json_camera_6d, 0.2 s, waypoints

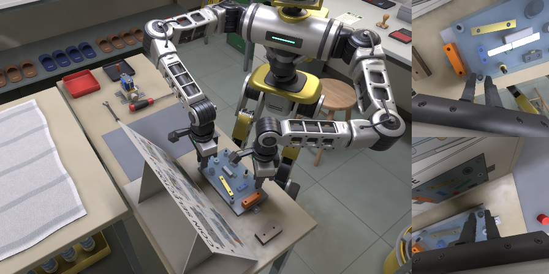R -11 78 970, -1 68 73, -42 -67 62, 18. L 157 131 920, 0 69 72, -3 -72 69, 18. Base. Camera 803, 0 -69 -73
{"right": {"position": [-0.011, 0.078, 0.970], "rotation": [-0.910, 0.300, -0.287, -0.415, -0.666, 0.620], "gripper": 0.018}, "left": {"position": [0.157, 0.131, 0.920], "rotation": [-1.000, 0.018, -0.019, -0.026, -0.725, 0.689], "gripper": 0.018}, "base": [0.000, 0.000, 0.000]}

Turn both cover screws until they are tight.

{"right": {"position": [-0.011, 0.078, 0.970], "rotation": [-0.910, 0.300, -0.287, -0.415, -0.666, 0.619], "gripper": 0.000}, "left": {"position": [0.157, 0.131, 0.920], "rotation": [-1.000, 0.018, -0.019, -0.026, -0.725, 0.688], "gripper": 0.000}, "base": [0.000, 0.000, 0.000]}
